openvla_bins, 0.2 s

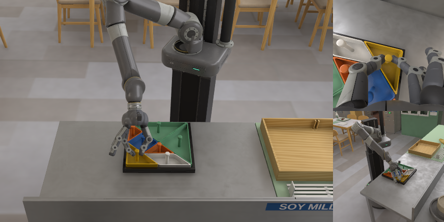R -127 169 1760, 5 100 -7, -97 4 -22, 10, tips 0 -19 176, 30 103 172, 0 14 178, -30 103 172. Base. Camera 1301, 3 -78 -62

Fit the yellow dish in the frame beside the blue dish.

128 130 129 128 128 128 0 128 128 128 128 128 128 128 128 128 128 128 128 128 128 128
